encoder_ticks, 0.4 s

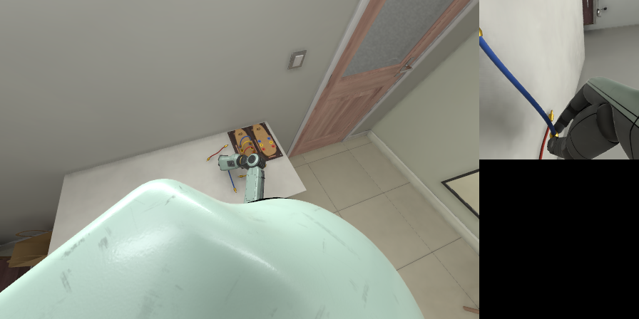R joints -36 2 95 53 -77 -133, 368 424 895, 37 62 -69, -86 50 -1, 0, tips 19 43 149, 21 71 150, 8 54 76, -13 52 68. Torso joints 758. Base. Head 43 60. Camera 79 45 1721, 37 34 -87, 68 -74 0
1637,2067,3128,2651,1170,532,0,19,43,149,21,71,150,8,54,76,-13,52,68,758,0,0,2048,2532,2732

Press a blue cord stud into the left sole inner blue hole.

1604,2164,3237,2516,941,921,0,21,60,143,25,54,144,8,54,76,-13,52,68,758,0,0,2048,2532,2732
